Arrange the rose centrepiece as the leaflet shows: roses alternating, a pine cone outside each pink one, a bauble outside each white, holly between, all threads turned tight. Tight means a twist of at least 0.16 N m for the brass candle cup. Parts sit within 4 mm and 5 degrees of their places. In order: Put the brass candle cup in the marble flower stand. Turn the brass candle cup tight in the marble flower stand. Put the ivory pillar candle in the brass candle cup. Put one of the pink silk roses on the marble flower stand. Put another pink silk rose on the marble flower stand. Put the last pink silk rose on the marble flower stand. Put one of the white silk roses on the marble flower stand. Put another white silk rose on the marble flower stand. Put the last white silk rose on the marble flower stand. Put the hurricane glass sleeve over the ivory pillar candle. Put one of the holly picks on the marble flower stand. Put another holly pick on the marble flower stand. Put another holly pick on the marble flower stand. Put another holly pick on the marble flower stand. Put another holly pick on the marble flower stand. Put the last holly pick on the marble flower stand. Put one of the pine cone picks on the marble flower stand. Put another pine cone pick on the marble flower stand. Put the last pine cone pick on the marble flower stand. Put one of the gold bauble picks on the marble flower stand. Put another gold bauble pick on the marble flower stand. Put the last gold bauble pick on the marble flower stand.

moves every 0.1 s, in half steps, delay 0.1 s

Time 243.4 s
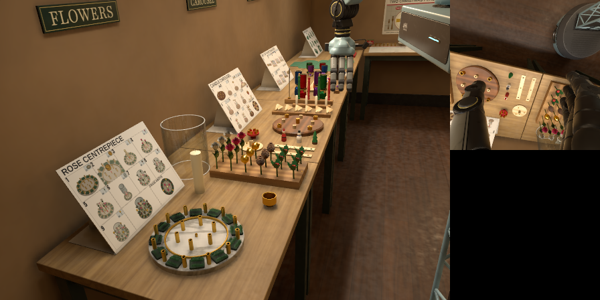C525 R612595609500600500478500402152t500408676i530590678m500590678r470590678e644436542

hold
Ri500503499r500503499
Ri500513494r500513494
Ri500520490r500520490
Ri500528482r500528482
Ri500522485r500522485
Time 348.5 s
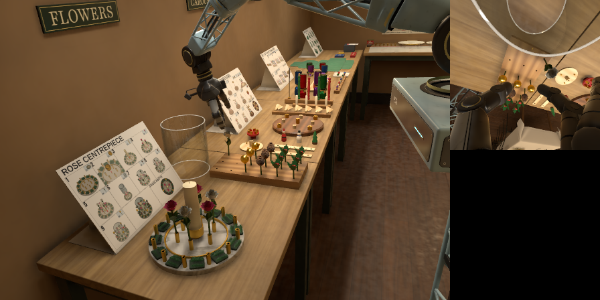C525 R489622586526597498507500600049t500463676i530625657m500535678r470625657e528500507

R516570579501512501500
R510570548
R503564523
R499546504
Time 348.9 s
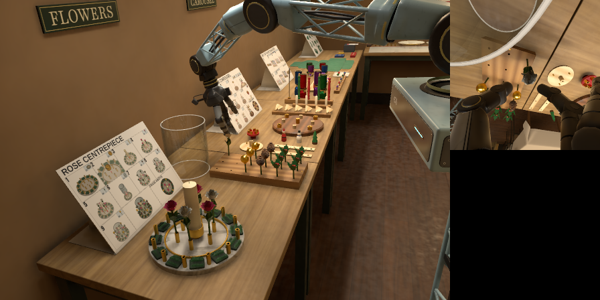C525 R492635600526596495515501599049t500463676i530625657m500535678r470625657e532519517

R499528499
R500512500
R500508500
hold
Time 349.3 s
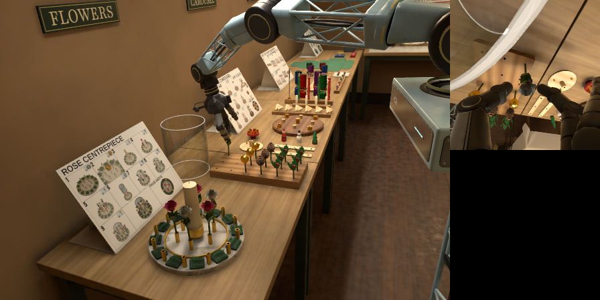C525 R492641600526597496514500599049t500463676i530625657m500535678r470625657e532522517

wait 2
Rt500501500m500498500
R499498499t500505500m500495500
hold
Rm500495500
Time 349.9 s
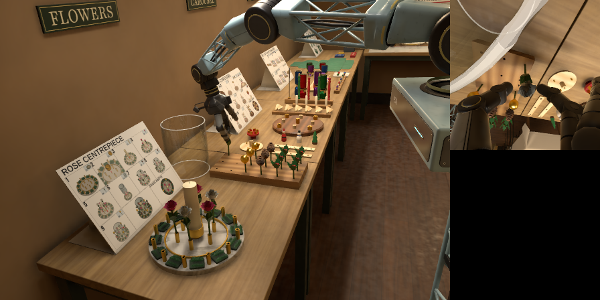C525 R492641600526597496514500599044t500465676i530625657m500533678r470625657e532522517

Rt500504500m500495500
Rt500504500m500495500
Rt500504500m500495500
Rt500504500m500499500
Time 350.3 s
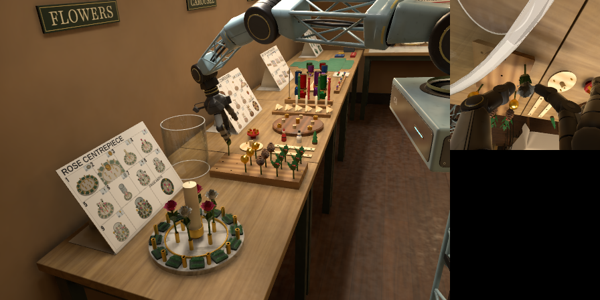C525 R492641600526597496514500599036t500469676i530625657m500528678r470625657e532522517

Rt500501500i500498502m500496499r500498502
R501496499t500502499i500493506m500494498r500494505
R501482499t500503499m500493498r500493506
R500464500i500492506r500492506
R499446499i500492506r500492506
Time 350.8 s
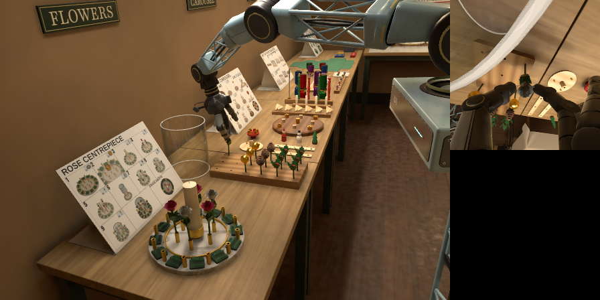C525 R492640600526597496514500599033t500470676i530620661m500526678r470620661e531521517

R498438493i500492506r500492506
R492444471500502500500i500493505r500493505
R484458444
R473472414500506500500
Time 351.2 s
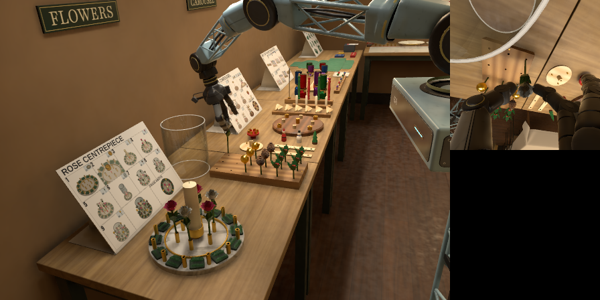C525 R491628597525597496515500599031t500471676i530610668m500525678r470611668e530507511

R467476398499508499500
R467480389499512499500
R467482389499514499500
R467486389500516500500
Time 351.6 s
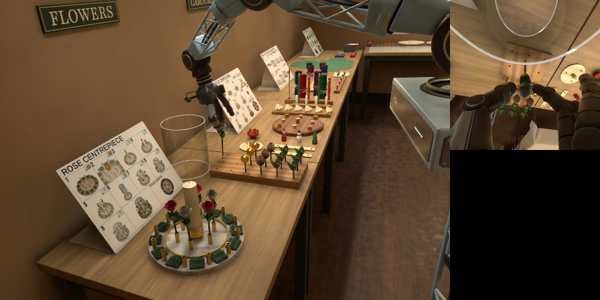C525 R485624577525597495521500598031t500471675i530609669m500525678r470609669e524494498

R467486389500518500500
R467488389499518499500
R467488389499518499500
R466490388499518499500
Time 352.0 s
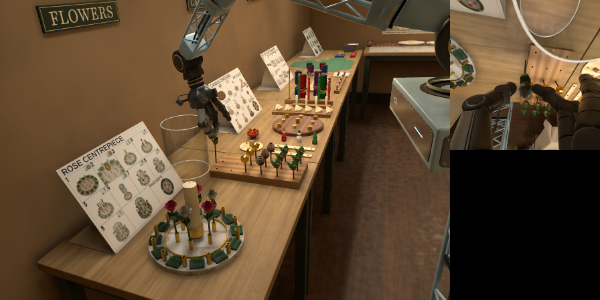C525 R479621557524597493532499595030t500471675i530609669m500524677r470609669e521487488

R467488389499516499500
R467490389499516499500
R467490389499516499500
R467490389499518501500
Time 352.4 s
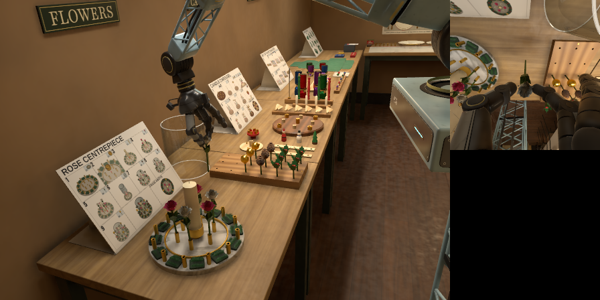C525 R473619535524597490543499590030t500471675i530609669m500524677r470609669e517480475

R467490389499518501500
R467492389500518500500
R467494389499516499500
R466496388499516499500
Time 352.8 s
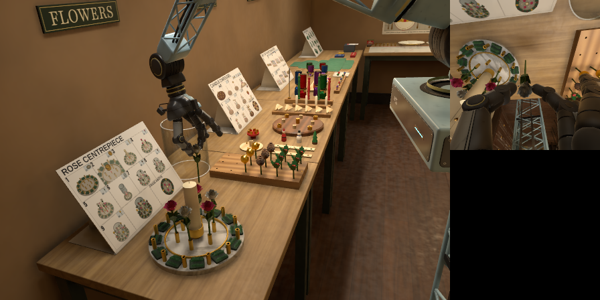C525 R466617512522597487554499584029t500471675i530609669m500524677r470609669e516475462

R467496389497516500500
R467498389499512501500
R470502395500508500500
R475508413500504500500t500503500i500499501m500497500r500499501
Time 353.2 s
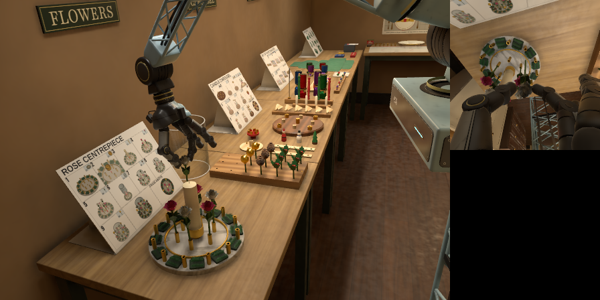C525 R459617490520597484562500578029t500471675i530609669m500524677r470609669e514472449

R481512438
R491516466
R497516486t500504499m500496499
R498512496i500501499m500495499
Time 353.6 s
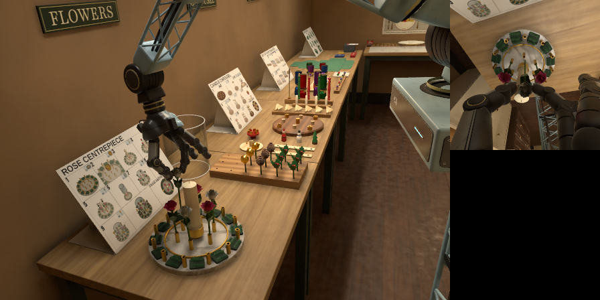C525 R455619476520597484564500577029t500472676i530608670m500524678r470608669e513473442

R499506501
hold
Ri500499500
R500500500500502500500
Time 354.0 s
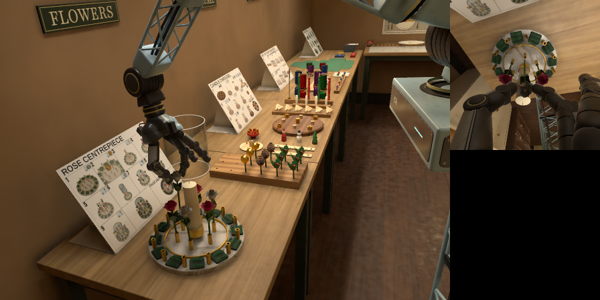C525 R455621476520597484564500577028t500473675i530609669m500524678r470608670e512474442

hold
hold
R499516499
R497530500500500497500
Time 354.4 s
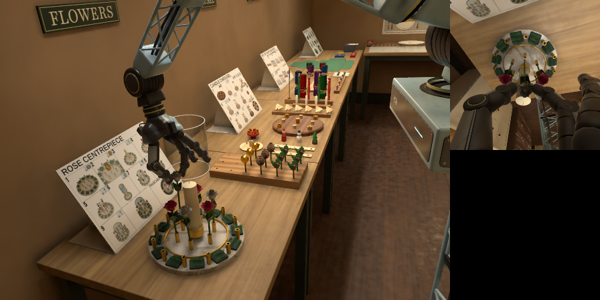C525 R455621476520597484564500576027t500473675i530608669m500523678r470608670e512475442

R497534500501500496500
R497526500
R500518497
R503518497
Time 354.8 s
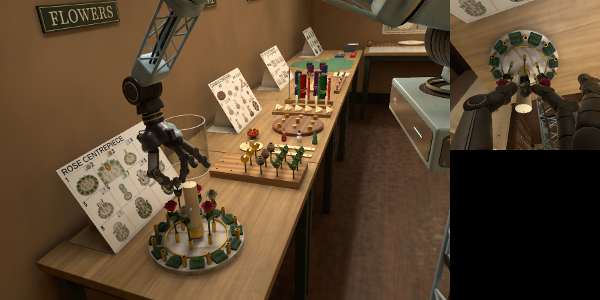C525 R454626475522596484564498576027t500473675i530608669m500523678r470608670e510479442

R501522499
R500526500
R499528501
R500530500
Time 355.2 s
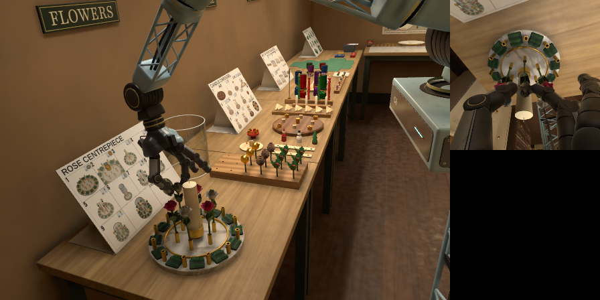C525 R455631475522596484564498576027t500473675i530608669m500523678r470608670e508483443

R500528500
R501520499
R500510500
hold
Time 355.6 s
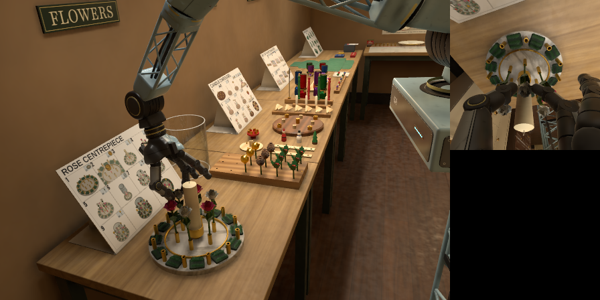C525 R455636475522596484564498576027t500473675i530608669m500523678r470608670e507486443

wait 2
Rt500502500m500498500
R501498501t500499500m500500501
Rm500501500
hold
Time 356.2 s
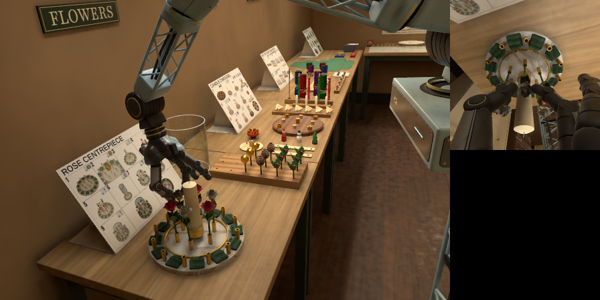C525 R455636475522596484564498576027t500473675i530608669m500524679r470608670e507486443

Rt500499500m500501499
Rt500498500m500502500
Rt500494500i500501499m500506500r500501499
R500496500t500491500i500509494m500509500r500508494
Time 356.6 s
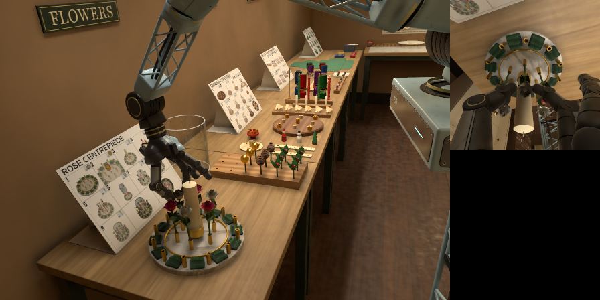C525 R455636475522596484564498576030t500472676i530608669m500525678r470608670e507486443

R500484500499500501500t500489500i500511492m500512500r500512491
R500468500499500504500t500491500i500511492r500513490
R500440500t500495500i500509494r500509493
R500416500i500506496r500506495
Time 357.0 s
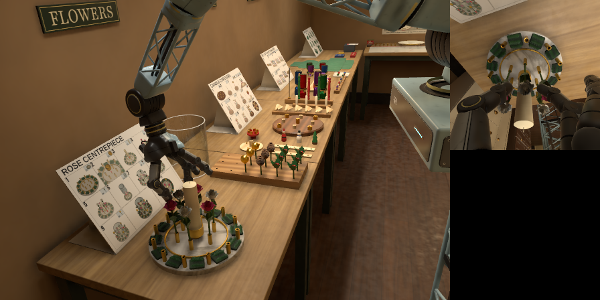C525 R455633475521596484564499576051t500462676i530617663m500536678r470618662e508483444

R500402500i500504497
R503406500i500502498
R500426500
R500450500i500503497
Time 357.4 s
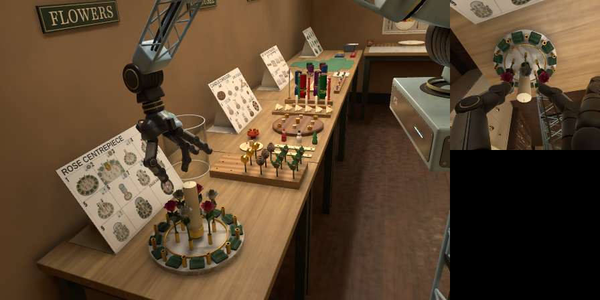C525 R455614475519597484565500576055t500460676i530622659m500538678r470624657e515469441

R500476500
hold
hold
Ri500504496
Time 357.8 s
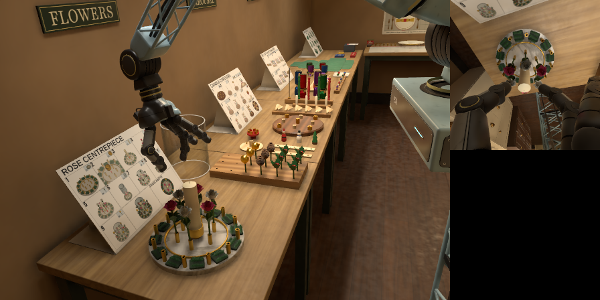C525 R455609475520597484564500576055t500460676i530622660m500538678r470624657e516467441

hold
Rt500497502i500502498m500503501r500499501
Rt500485504i500495504m500515503r500491507
Rt500466505i500482512m500528503r500479515
Rt500453500i500480514m500543500r500471518
Rt500460497i500477512m500539497r500474515
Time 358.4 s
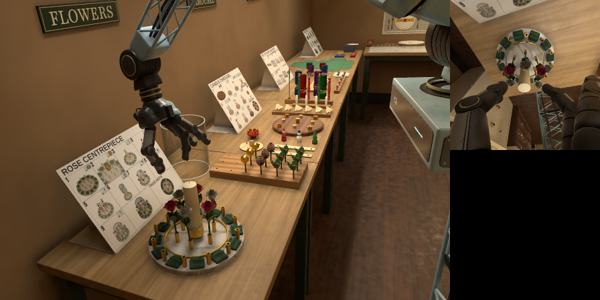C525 R455609475520597484564500576080t500448680i530614666m500551681r470616664e516467441

Rt500474494m500526496r500484508
Rt500489496
hold
hold
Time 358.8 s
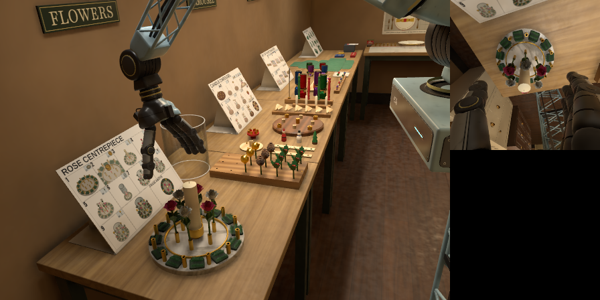C525 R455609475520597484564500576152t500409677i530591678m500589679r470591678e516467441

R500490514t500502499i500496500m500497500r500496500
R500482533t500506500i500493500m500493500r500493500
R496478565501504501500t500510500i500490500m500491500r500490500
R496482589501506501500t500511500i500490500m500490500r500490500
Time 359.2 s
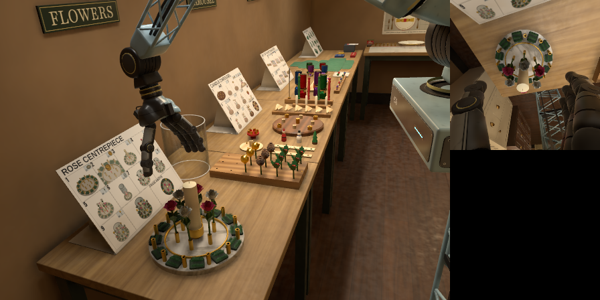C525 R455607479520597484565500576149t500412676i530585679m500585679r470585678e517467444

R495488608503512503500t500510500i500490500m500490500r500489500
R496492615504516507500t500508499i500490499m500490499r500489499
R496494618507518507500t500506499i500490499m500490499r500489499
R496494618507520507500t500506500i500490500m500490500r500489500
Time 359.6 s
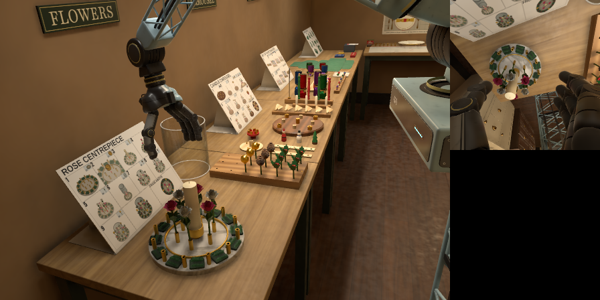C525 R453605498516597484570500571128t500423676i530574679m500573679r470573678e517469452

R495496616507520507500t500507500i500490500m500490500r500490500
R495496616507522507500t500508500i500495500m500495500r500494500
R498498616510522507500t500509500i500495500m500495500r500495500
R496498618510520507500t500509500i500496500m500496500
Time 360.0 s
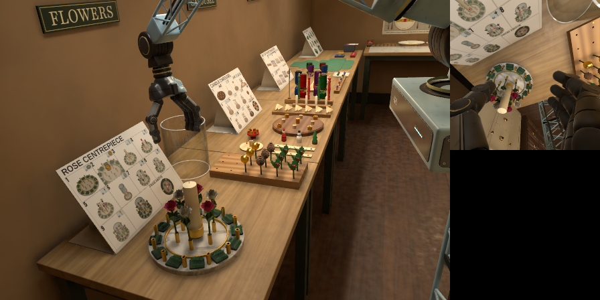C525 R452603524510599487581500559108t500431676i530562678m500562678r470561678e517475466

R495500616509520505500t500501500i500497500m500497500r500497500
R495500616509520505500t500510500i500492500m500492500r500492500
R495502616510522507500t500500499i500499500m500499500r500499500
R495502613510522507500t500503499r500501500
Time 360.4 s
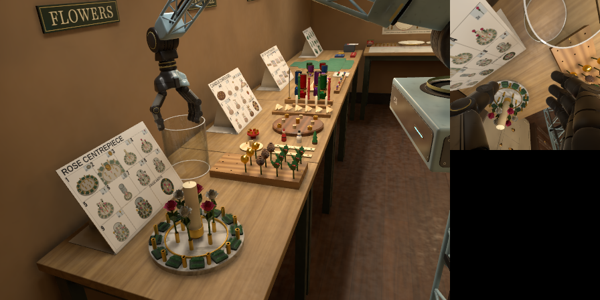C525 R451603548505600492588499547096t500437676i530557678m500557678r470556678e517484478

R496504615509520505500t500501500
R495506616509518505500
R494510618509516505500
R493512609507512504500t500501500
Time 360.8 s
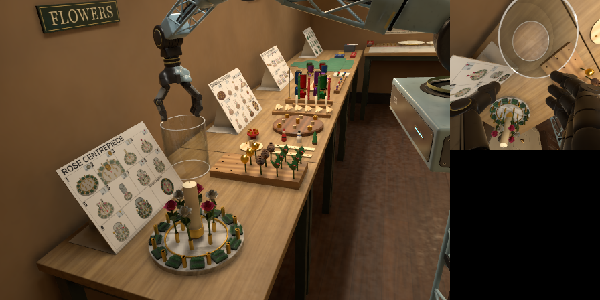C525 R450604568502600497593500536096t500438676i530558678m500558678r470558678e518493488

R494518588506508503500
R496524562
R497522533
R499518513
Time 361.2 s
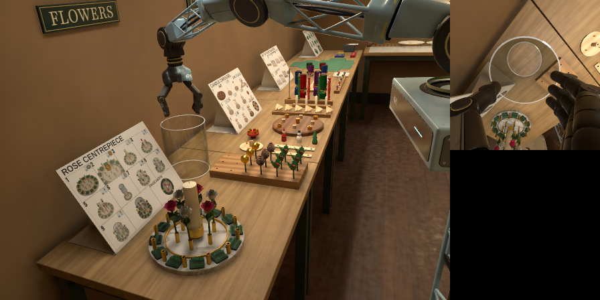C525 R449608588501600500595499530095t500440676i530558678m500558678r470558678e522512504

R499512501
R501510499
hold
hold
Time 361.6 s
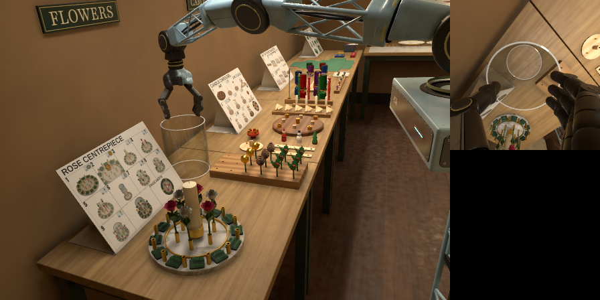C525 R449611588500600500595500530095t500440676i530558678m500558678r470558678e522513504

hold
hold
R496508496
R493518493
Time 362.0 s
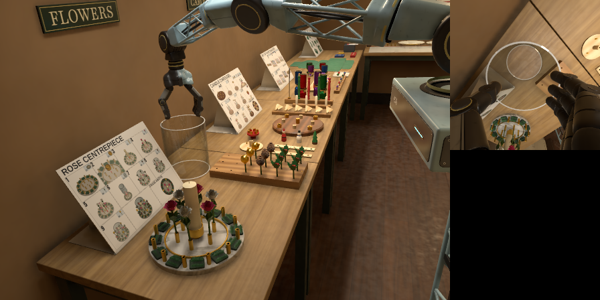C525 R449611588500600500595500530095t500440676i530558678m500558678r470558678e522512504

R493536493
R494548497
R499556499
R500556500
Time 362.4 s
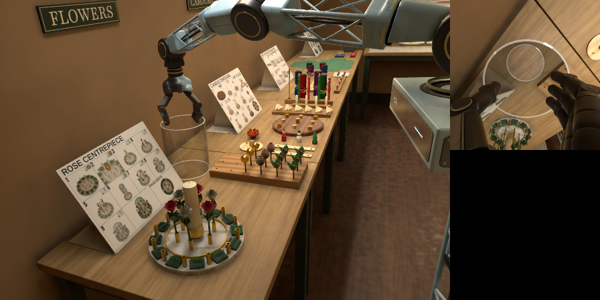C525 R447620587500600500595500530095t500440676i530558678m500558678r470558678e522519504

R500546500
R500534500
R500520500
R500510500
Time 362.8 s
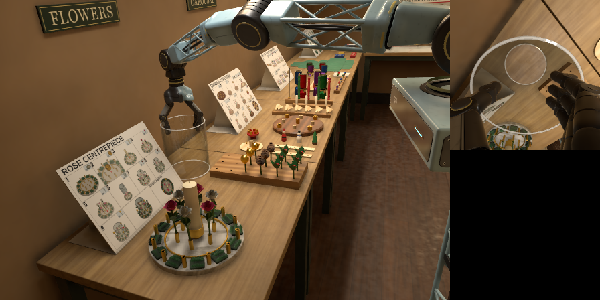C525 R447627587500600500595500530095t500440676i530558678m500558678r470558678e522524505

hold
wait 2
Rt500498500i500502500m500502500r500502500
Rt500495500i500505500m500506500r500505500
Rt500491500i500509500m500509500r500509500
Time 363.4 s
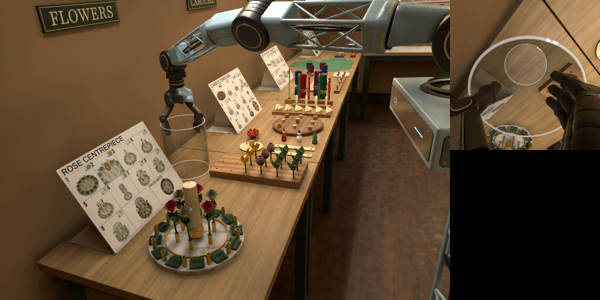C525 R447628587500600500595500530096t500439676i530558678m500558678r470558678e522525505

Rt500489500i500511500m500511500r500511500
Rt500487500i500512500m500511500r500512500
Rt500488500i500512500m500511500r500511500
Rt500486499i500514499m500511500r500517499
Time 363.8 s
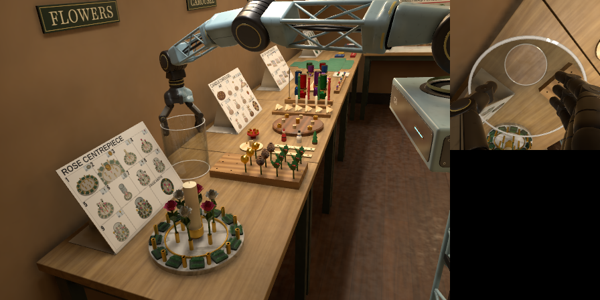C525 R447628587500600500595500530115t500431677i530567679m500570678r470567678e522525505

Rt500482497i500518498m500509500r500519498
Rt500480496i500521497r500521497
Rt500478494i500522495m500504499r500521495
Rt500476493i500522494r500521494
Rt500475492i500522492m500504499r500522492
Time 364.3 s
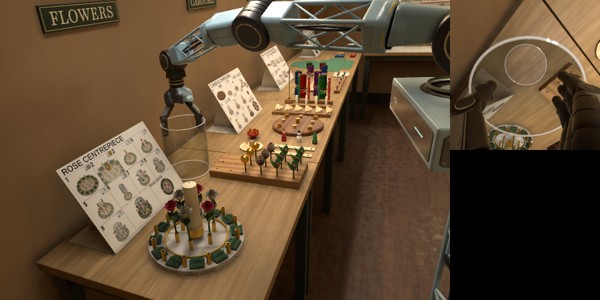C525 R447627587500600500595500530126t500430680i530573681m500579679r470573681e522524505

Rt500473491i500523491m500505498r500523491
Rt500472490i500524490r500524490
Rt500469489i500525489m500505498r500525489
Rt500468488i500527488m500506498r500527489
Rt500466487i500529487r500529488
Rt500465486i500531487m500507498r500531487
Rt500463485i500533486r500532486
Rt500461484i500535486m500507498r500533486
Rt500459483i500536485r500534485
Rt500458482i500537484m500507498r500536485
Rt500456481i500538483r500537484
Rt500456481i500539482m500507497r500538483
Ri500541481r500539482
Rt500454481i500542480r500541481
Ri500543479m500508497r500542480
Ri500545478m500509497r500543479
Rt500450481i500546478r500544478
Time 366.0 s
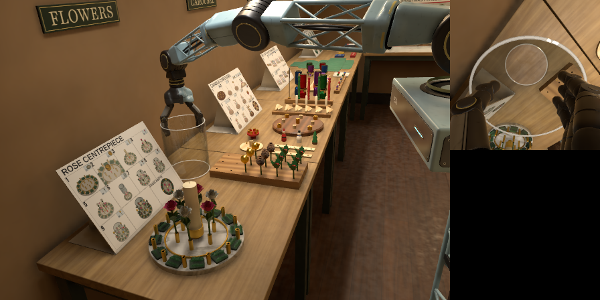C525 R447628587499600500595501530119t500438679i530574680m500580678r470574680e522524505

R497502497t500449481i500547477m500509497r500545477
R493500496t500448481i500547476m500509497r500546477
R493492496i500546476r500546477
R494480497t500447480r500545477
R497458497
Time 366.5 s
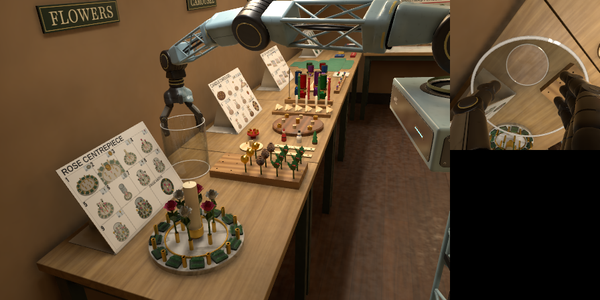C525 R446627587498600500595502530123t500437680i530577680m500583678r470577680e522524505

R499434499t500448479
R501414496m500505498
R504408493t500450479
R505404486t500451479m500504498e494430475
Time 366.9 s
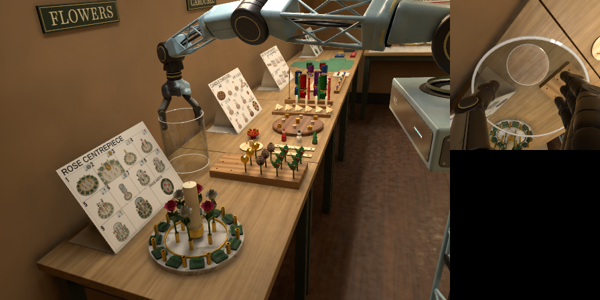C525 R446616586500600500595500530126t500435681i530578680m500584678r470578680e521514503

R506402479499502499500t500452479
R509404470m500503499
R515408464501504499500t500450480
R517414453501504499500m500503499
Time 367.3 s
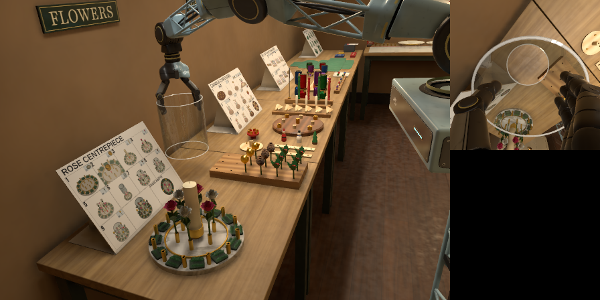C525 R447599582499600499596501529120t500440680i530578680m500583677r470578680e521498496

R521420443t500447480
R522432433500502497500t500447480m500502499
R528442427500504497500t500446480
R529452420
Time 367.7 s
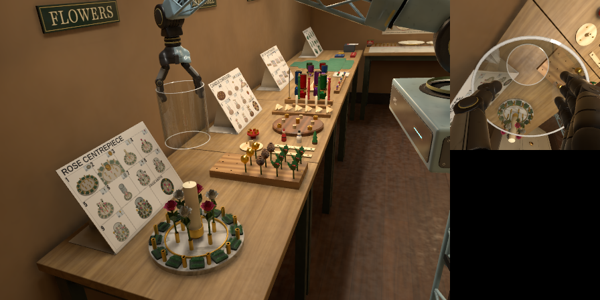C525 R451585571499600500596500526120t500440680i530578680m500583678r470578680e522479483

R530460418499504499500m500502500
R530468416t500448479m500501500
R529474414500504497500
R527476410t500449479i500543477
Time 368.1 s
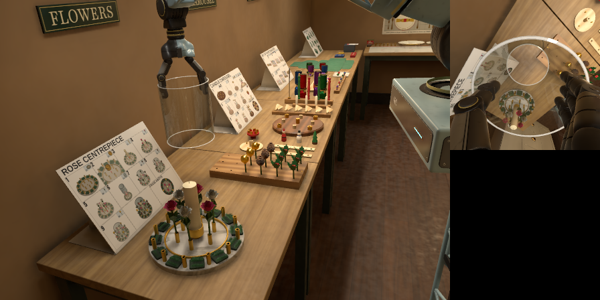C525 R457579557499600500597501524124t500436681i530578680m500583678r470578680e524467472

R526478409500504497500
R523478412m500500499
R522478413499504499500m500499500e518454432
R517476412
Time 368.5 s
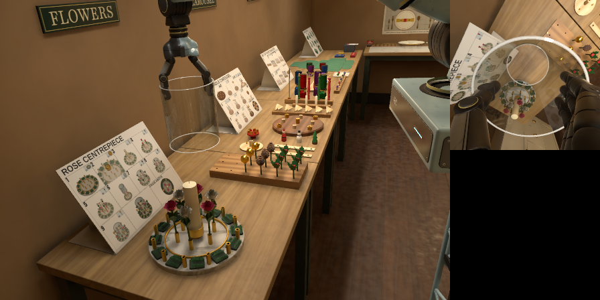C525 R462576539499600500598500521122t500437680i530578680m500583678r470578680e528455459

R514476409500502497500t500449479
R511476409500504497500
R509478409
R506478409499502499500t500446480m500499500
